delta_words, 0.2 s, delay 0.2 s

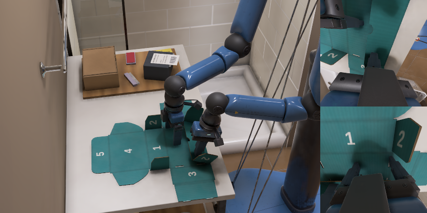R 13 1192 1258, -4 100 -1, -28 0 96, 88. L 99 1174 1142, -26 97 -3, 96 26 12, 0. Base. Camera 2057, -2 64 77, 100 3 0

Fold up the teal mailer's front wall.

R right 1 down 12 ccw 1 L right 64 up 29 away 3 tipnear 1 cw 1 tipleft 5 open 15 B500500500
